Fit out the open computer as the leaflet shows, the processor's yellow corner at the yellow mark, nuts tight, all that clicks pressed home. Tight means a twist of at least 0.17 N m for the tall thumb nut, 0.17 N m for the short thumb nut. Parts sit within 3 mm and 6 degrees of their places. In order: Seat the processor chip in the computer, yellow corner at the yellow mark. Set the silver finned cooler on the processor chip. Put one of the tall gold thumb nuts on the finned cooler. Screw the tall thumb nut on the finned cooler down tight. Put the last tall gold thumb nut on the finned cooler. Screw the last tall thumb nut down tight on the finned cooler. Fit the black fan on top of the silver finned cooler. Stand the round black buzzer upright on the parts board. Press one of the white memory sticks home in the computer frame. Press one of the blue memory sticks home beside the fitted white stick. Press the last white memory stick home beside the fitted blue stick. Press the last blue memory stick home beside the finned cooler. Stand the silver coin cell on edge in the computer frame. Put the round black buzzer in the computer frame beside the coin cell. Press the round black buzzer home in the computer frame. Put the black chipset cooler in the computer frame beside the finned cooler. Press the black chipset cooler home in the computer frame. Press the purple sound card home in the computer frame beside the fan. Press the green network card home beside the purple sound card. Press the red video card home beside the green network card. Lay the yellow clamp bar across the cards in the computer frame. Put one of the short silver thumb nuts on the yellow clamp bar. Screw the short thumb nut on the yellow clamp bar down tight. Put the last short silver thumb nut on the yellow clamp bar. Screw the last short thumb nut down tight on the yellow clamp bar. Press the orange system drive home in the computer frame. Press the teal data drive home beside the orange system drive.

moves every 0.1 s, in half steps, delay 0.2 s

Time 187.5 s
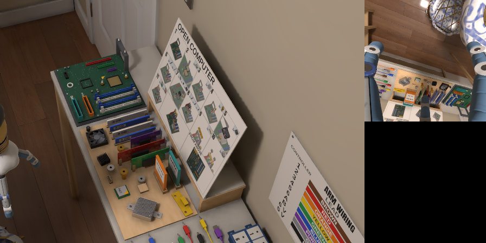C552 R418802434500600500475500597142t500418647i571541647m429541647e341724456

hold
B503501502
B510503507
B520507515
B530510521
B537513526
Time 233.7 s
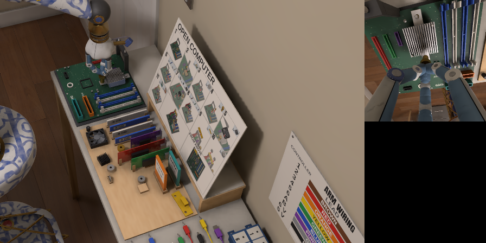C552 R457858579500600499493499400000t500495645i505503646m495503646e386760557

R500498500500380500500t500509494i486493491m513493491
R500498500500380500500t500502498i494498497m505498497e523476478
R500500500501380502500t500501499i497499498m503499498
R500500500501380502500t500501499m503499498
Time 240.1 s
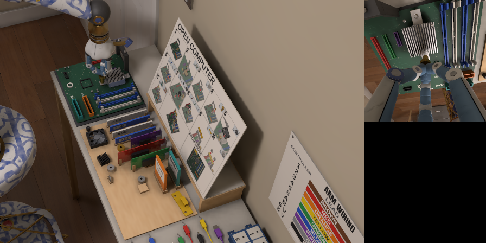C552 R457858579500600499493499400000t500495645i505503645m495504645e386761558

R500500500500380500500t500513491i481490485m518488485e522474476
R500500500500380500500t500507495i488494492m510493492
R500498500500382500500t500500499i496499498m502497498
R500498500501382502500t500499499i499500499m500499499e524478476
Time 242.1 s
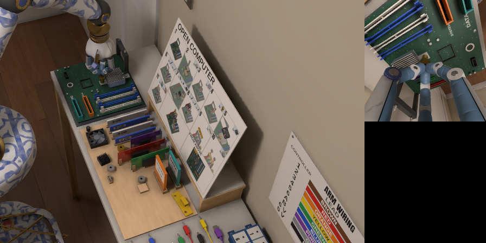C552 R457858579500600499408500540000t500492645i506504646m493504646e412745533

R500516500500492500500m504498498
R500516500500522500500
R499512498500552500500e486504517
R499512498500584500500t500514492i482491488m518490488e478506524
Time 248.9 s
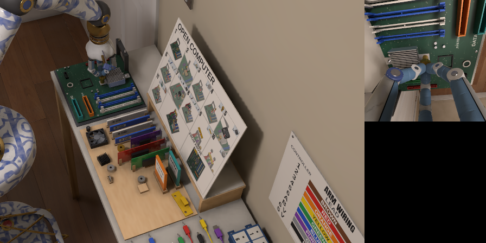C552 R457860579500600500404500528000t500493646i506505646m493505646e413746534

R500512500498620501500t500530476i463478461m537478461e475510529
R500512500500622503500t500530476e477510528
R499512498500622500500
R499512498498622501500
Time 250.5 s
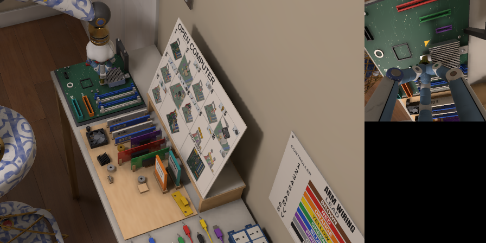C552 R457860578501600500585500447000t500495644i505503645m495504645e390757554

R500514503500622500500e478536527
R500516503500622500500e480538525
R500516503500622500500e480538525
R501516502500622500500e483538526
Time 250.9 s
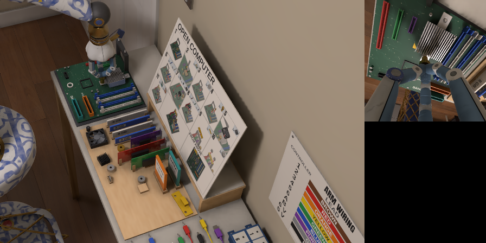C552 R457860578500600500513500401000t500495644i505504645m495504645e386763559

R501516502500622500500e484540524
R501516502500618500500e484540522
R501516502500598500500
R501516502500572500500
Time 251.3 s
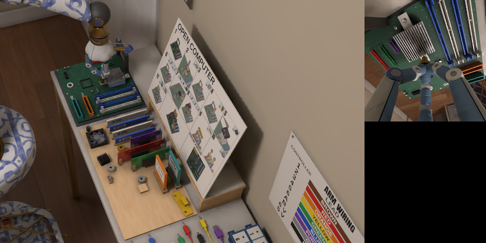C552 R457860578500600500432500427000t500495644i505503645m495504645e382770564

R500516503500540500500
hold
hold
R500502503t500529478i464479463m535478463
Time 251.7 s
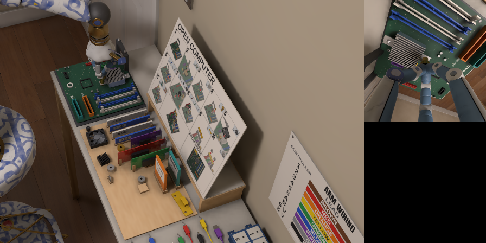C552 R457860579501600500408501462000t500495644i505503645m495504645e381772565

R500492503498498501500t500520485i473484475m526484475
R500490500500480500500t500500497i494496494m505496494
R500492500500458500500t500485502i512506501m489506501
R500496500500430500500t500485502i514508502m487508502e506484492
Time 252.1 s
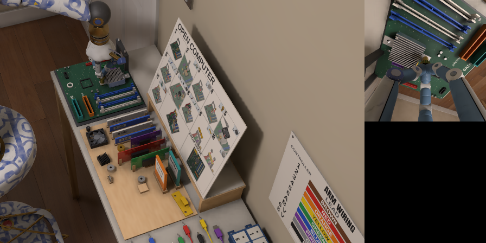C552 R457859579500600499408500460000t500495645i505503645m495503645e381771564

R500498500500408500500
R500500500500398500500
R500500500500396500500e513474484
R500500500500396500500
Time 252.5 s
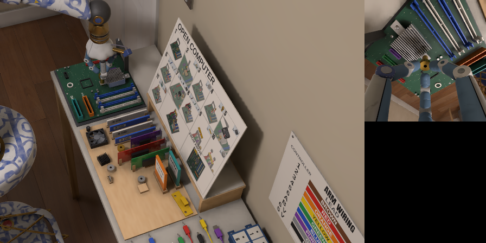C552 R457858579500600499443500418024t500479647i517510646m483510646e383766561

R499498498500396500500
R500498500500396500500e516474481
R500498500500396500500
R500500500500396500500
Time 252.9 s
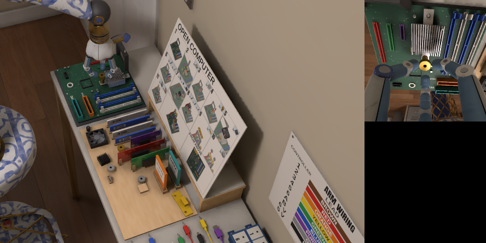C552 R457858579500600499517499401027t500479647i519511647m482511647e386760558

R500500500501400502500e520478480
R500500500501416502500
R500500500500440500500
R500510500500468500500
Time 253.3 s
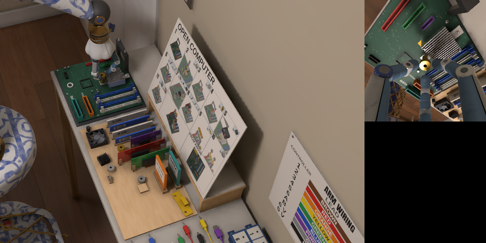C552 R457858579500600500579500439027t500479647i519511647m482511647e391756554

R500518500
R500518500
R499514498t500503500i497498500m502498500
Rt500505500i495497500m504497500
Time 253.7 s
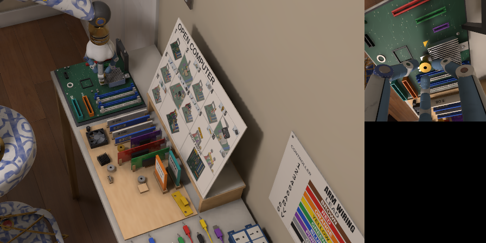C552 R457861579500600500590500457027t500479647i519511647m482511647e392756553

R500502500t500505500
Rt500505500i495497500m505497500
Rt500506497i492495496m508495496
Rt500519490i476486484m524487484
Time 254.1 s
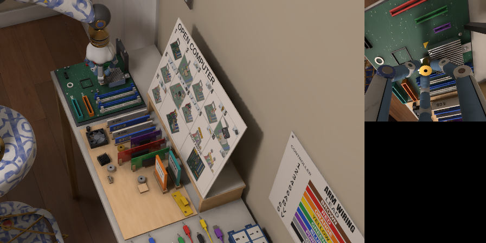C552 R457862579500600500590500456019t500483647i515509648m484509647e392757554

Rt500528480i465480469m535480469
Rt500527483i467481472m533481472
Rt500526483i467481472m533482472
Rt500529480i464479467m536480467
Rt500530479i463478465m537479466
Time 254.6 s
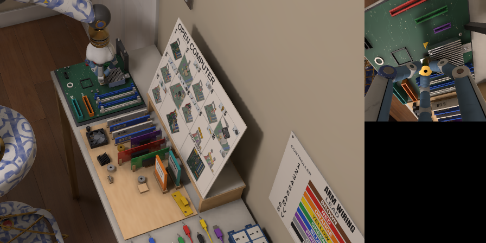C552 R457862579500600500590500456015t500485645i514508646m486508646e392757554

R500498500500502500500m537479465
R502498499500516500500
R502498499500532500500
R502498499500540500500
R502498499500540500500
R503498500500526500500i460482465m535476466
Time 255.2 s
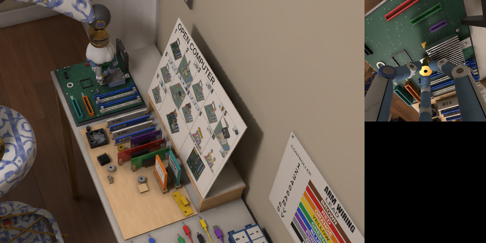C552 R457863579500600500580500440015t500485645i515506646m488509645e392758555

R503498500
hold
Ri459484464m533474467
hold
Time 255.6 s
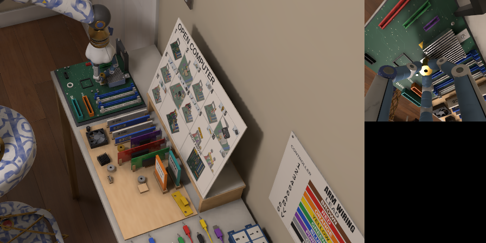C552 R457863579500600500573500431015t500485645i516505646m489510645e391758555

hold
hold
Ri459484464
R503498500499502498500
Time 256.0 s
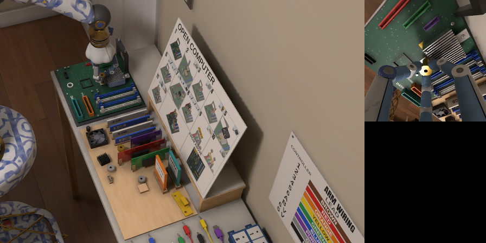C552 R457863579500600500573500431015t500485645i515505646m488509645e391758555

Ri458485464m533474467
hold
hold
R502498499500508500500e495504504
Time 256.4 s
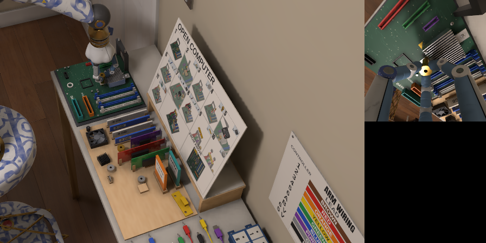C552 R457863579500600499572499431015t500485645i514507646m487508646e391758556

R502498499500514500500e494506505
R502498499500518500500m535476465
R502498499500516500500
R502498499500510500500
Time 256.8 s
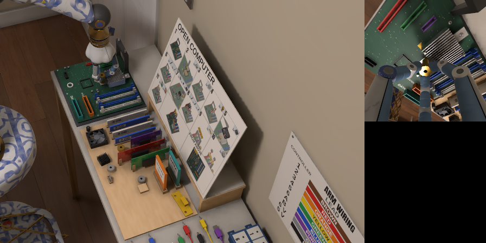C552 R457862579500600499566499425015t500485645i513508646m486508646e390759556

hold
hold
R502498499500512500500
R502498499500520500500
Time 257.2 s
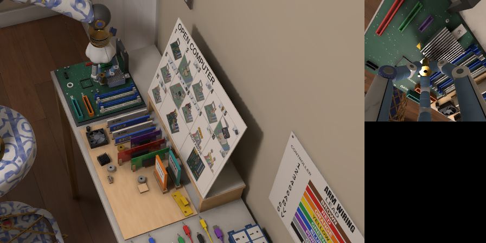C552 R457862579500600499563499423015t500485645i513508646m486508646e390760557

R502498499500514500500
hold
hold
R502498499500510500500
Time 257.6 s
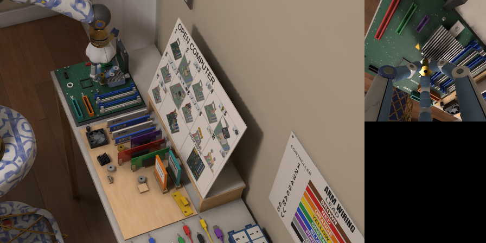C552 R457862579500600499556500417015t500485645i514508646m486508646e389760557

R502498499500520500500
hold
R500498497502506499500
hold
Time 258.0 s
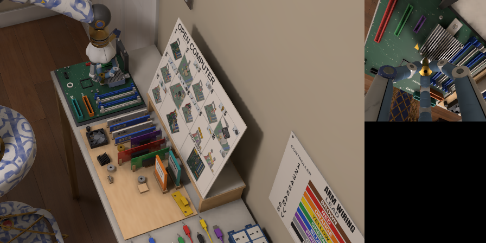C552 R457862579500600499549499413015t500485645i514508646m486508646e389761557

R502498499500502500500
hold
hold
R502498499500510500500
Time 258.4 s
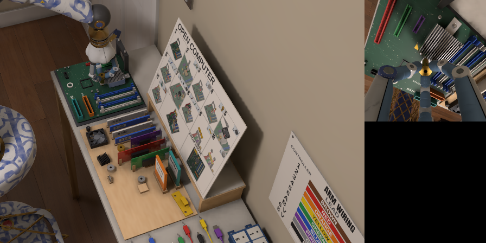C552 R457862579500600500549500413015t500485645i514507646m486508646e389760557

R502498499500518500500
R502498499500516500500
hold
hold
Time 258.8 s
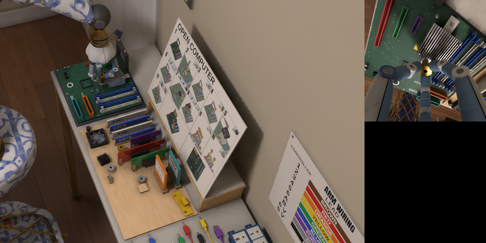C552 R457862579500600500542500409015t500485645i514507646m487508646e389761558

R502498499500510500500i459484464m535474465
R502498499500518500500
R502498499500516500500
hold
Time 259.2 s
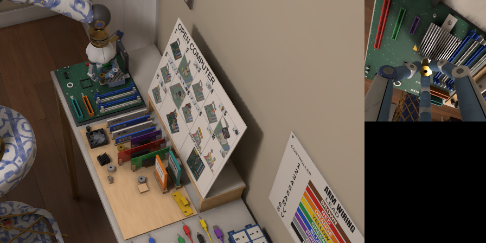C552 R457862579500600500536500407015t500485645i514507646m487508646e388761558

hold
R502498499500512500500e492508507
R502498499500520500500
hold
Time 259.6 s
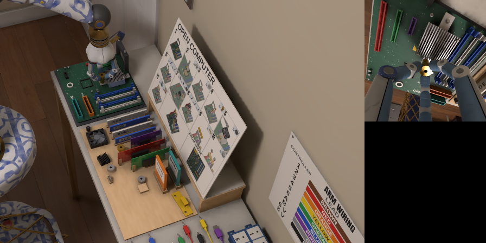C552 R457862579500600500531500405015t500485645i514507646m486508646e388762559

R502498499500506500500
hold
hold
R502498499500512500500t501530479i458486464m534474465
R502498499500520500500
